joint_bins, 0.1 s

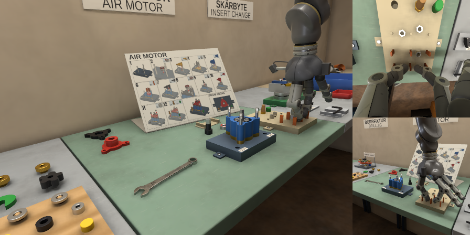R joints 30 51 -3 115 -14 14 66, 447 -277 49, 0 -10 -100, -2 -100 10, 13, tips 0 -20 176, 30 125 157, 0 17 178, -30 125 157. Torso joints 937. Base. Camera 180 424 250, 76 -58 -28, -62 -78 -7

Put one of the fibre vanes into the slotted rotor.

128 128 128 128 128 128 128 6 128 128 128 128 128 128 128 128 128 128 128 128 128 128 128 128
